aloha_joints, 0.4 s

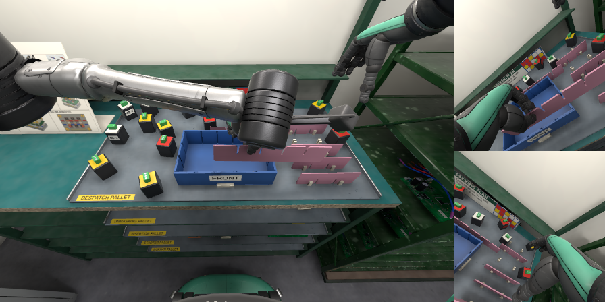R joints 129 73 -103 115 -98 76 -137, 491 -283 275, 0 0 -100, 100 0 0, 96, tips 15 -12 123, 21 106 124, 4 106 125, -13 107 122, -28 104 102. L joints 103 17 -91 122 56 -98 102, 393 -58 171, 9 1 -100, -100 0 -9, 0, tips 15 -39 124, 24 -52 126, 7 -52 125, -10 -43 56, -22 -41 51. Torso joints 270. Base. Head -1 43. Camera 125 -1 461, 66 -1 -75, -1 -100 0
[1.799, 0.303, -1.585, 2.128, 0.972, -1.713, 1.781, 0.00, 0.015, -0.039, 0.124, 0.024, -0.052, 0.126, 0.007, -0.052, 0.125, -0.010, -0.043, 0.056, -0.022, -0.041, 0.051, 2.259, 1.281, -1.799, 2.012, -1.708, 1.323, -2.391, 1.00, 0.015, -0.012, 0.123, 0.021, 0.106, 0.124, 0.004, 0.106, 0.125, -0.013, 0.107, 0.122, -0.028, 0.104, 0.102, 0.270, 0.000, 0.000, 0.000, -0.013, 0.749]

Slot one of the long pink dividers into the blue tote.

[1.796, 0.604, -1.607, 2.216, 0.930, -1.600, 1.606, 0.00, 0.017, -0.056, 0.117, 0.022, -0.043, 0.122, 0.005, -0.044, 0.121, -0.010, -0.043, 0.056, -0.021, -0.041, 0.052, 2.258, 1.281, -1.800, 2.012, -1.709, 1.323, -2.391, 1.00, 0.015, -0.012, 0.123, 0.021, 0.106, 0.124, 0.004, 0.106, 0.125, -0.013, 0.107, 0.122, -0.028, 0.104, 0.102, 0.270, 0.000, 0.000, 0.000, -0.013, 0.748]
